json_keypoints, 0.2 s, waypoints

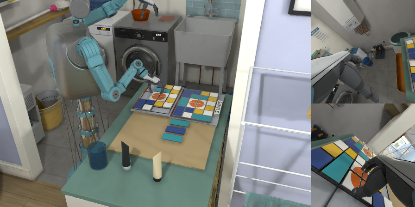R 449 -213 63, 11 -12 -99, 65 -74 16, 63, tips 15 8 124, 22 86 125, 4 86 125. L 538 63 497, 0 0 -100, -100 0 0, 96, tips 15 12 123, 21 -106 124, 4 -106 125. Base. Camera -360 -1849 1084, 38 77 -52, 89 -45 -1
{"right": {"points": [436.1, -198.8, 181.2, 422.3, -181.7, 56.1, 476.3, -243.7, 69.4], "thumb": [15.0, 7.7, 124.3], "index": [21.6, 85.8, 125.2], "middle": [4.3, 86.2, 125.2]}, "left": {"points": [537.6, 62.7, 617.0, 479.6, 62.6, 497.0, 595.6, 62.7, 497.1], "thumb": [15.2, 12.0, 123.1], "index": [21.2, -105.7, 124.2], "middle": [4.1, -106.2, 125.3]}, "base": [0.0, 0.0, 0.000]}

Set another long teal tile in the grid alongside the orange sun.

{"right": {"points": [412.3, -300.9, 176.8, 403.4, -275.1, 52.5, 431.9, -354.1, 62.8], "thumb": [15.2, 8.0, 124.3], "index": [21.5, 86.1, 125.2], "middle": [4.3, 86.8, 125.2]}, "left": {"points": [537.4, 62.5, 618.0, 479.4, 62.5, 498.0, 595.4, 62.5, 498.0]}}
